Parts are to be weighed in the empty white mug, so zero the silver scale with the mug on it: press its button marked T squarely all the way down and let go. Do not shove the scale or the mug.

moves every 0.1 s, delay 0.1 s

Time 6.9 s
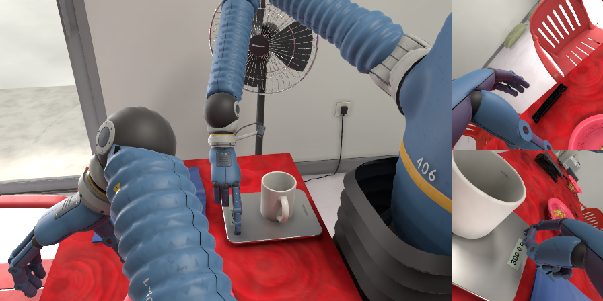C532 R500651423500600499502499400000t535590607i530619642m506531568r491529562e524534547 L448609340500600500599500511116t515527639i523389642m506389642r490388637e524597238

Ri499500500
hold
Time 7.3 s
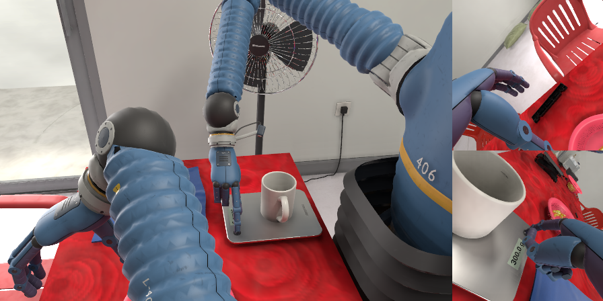C532 R500651423500600499502499400000t535590607i529618642m506531568r491529562e524534546 L448609340500600500599500511116t515527639i523389642m506389642r490388637e524597238

hold
R500488500i500500501
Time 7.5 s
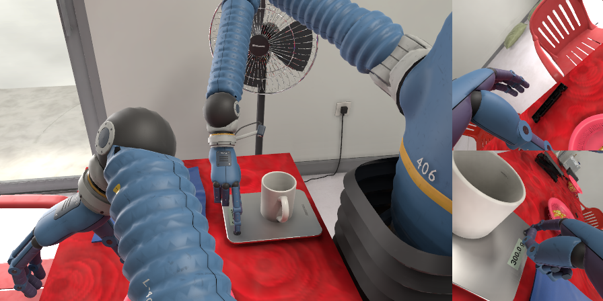C532 R500651423500600500502500400000t535590607i529618642m506531568r491529562e524533546 L448609340500600500599500511116t515527639i523389642m506389642r490388637e524597238

R498476500
R494464502
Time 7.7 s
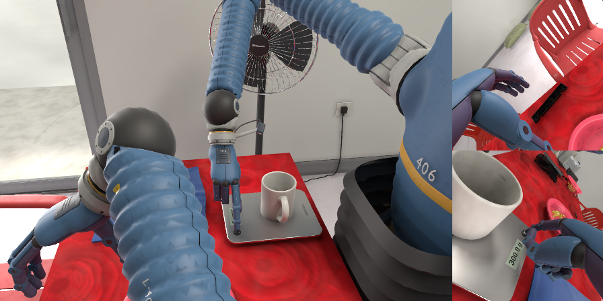C532 R499648423500600500502500400000t535590607i529619642m506531568r491529562e524533547 L448609340500600500599500511116t515527639i523389642m506389642r490388637e524597238

R489458504i500499500
R482458506
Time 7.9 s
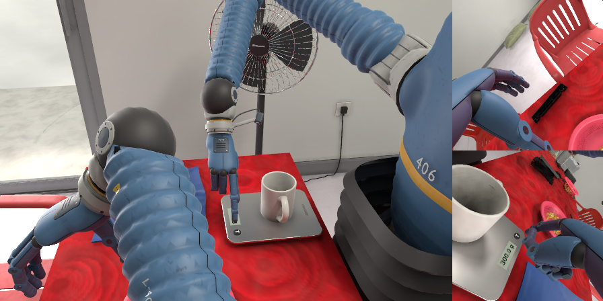C532 R498640424500600500502500400000t535590607i529618643m506531568r491529562e528532549 L448609340500600500599500511116t515527639i523389642m506389642r490388637e524597238

R477464507
R478475507
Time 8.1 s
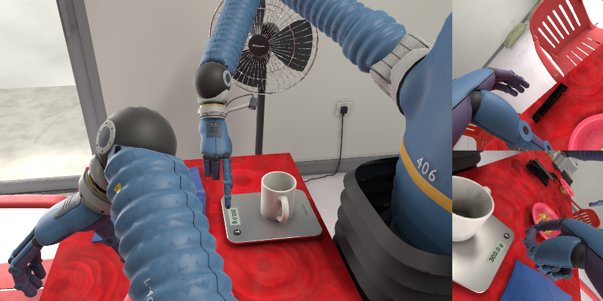C532 R493631425500600500502500400000t535590607i529618642m506530568r491529562e532532552 L448609340500600500599500511116t515527639i523389642m506389642r490388637e524597238

R482484506
R491491503
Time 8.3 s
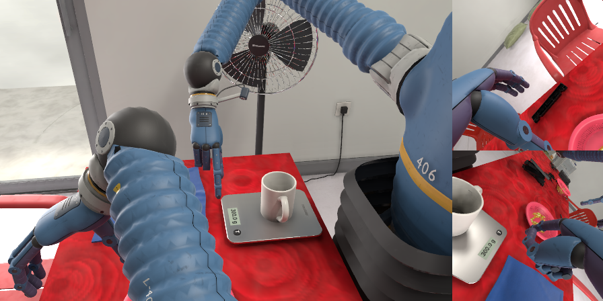C532 R488627427500600500502500400000t535590607i529618642m506530568r491529562e534533554 L448609340500600500599500511116t515527639i523389642m506389642r490388637e524597238

R498496500
hold
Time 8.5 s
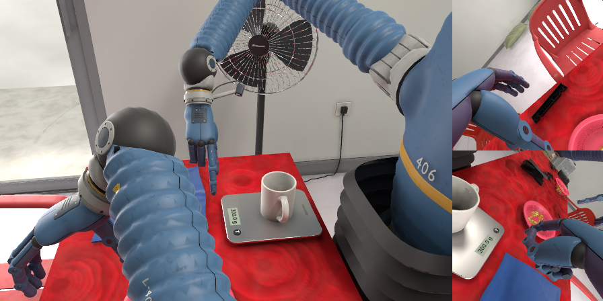C532 R487626428500600500502500400000t535590607i529618642m506530568r491529562e534533554 L448609340500600500599500511116t515527639i523389642m506389642r490388637e524597238

hold
hold
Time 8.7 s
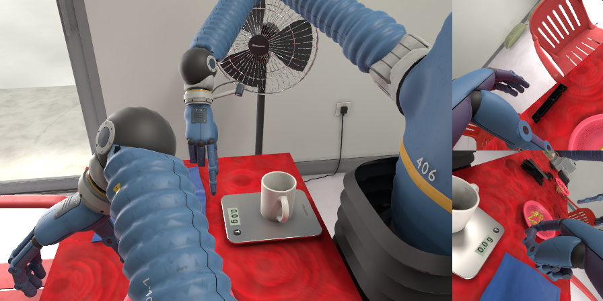C532 R487626428500600500502500400000t535590607i529618642m506531568r491529562e534533554 L448609340500600500599500511116t515527639i523389642m506389642r490388637e524597238

hold
hold
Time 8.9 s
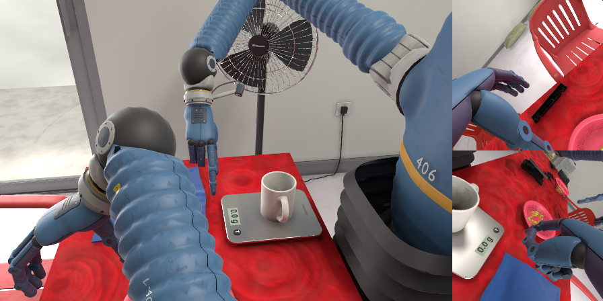C532 R487626428500600500502500400000t535590607i529618642m506531568r491529562e534533554 L448609340500600500599500511116t515527639i523389642m506389642r490388637e524597238

hold
hold
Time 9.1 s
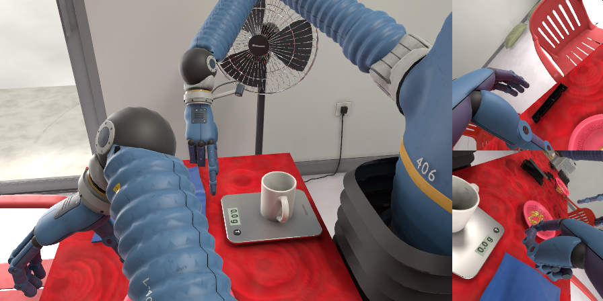C532 R487626428500600500502500400000t535590607i529618642m506531568r491529562e534533554 L448609340500600500599500511116t515527639i523389642m506389642r490388637e524597238

hold
hold
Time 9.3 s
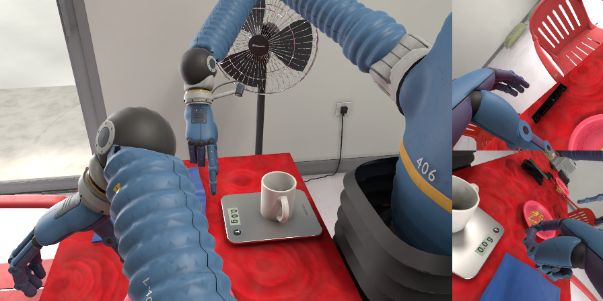C532 R487626428500600500502500400000t535590607i529618642m506531568r491529562e534533554 L448609340500600500599500511116t515527639i523389642m506389642r490388637e524597238

done
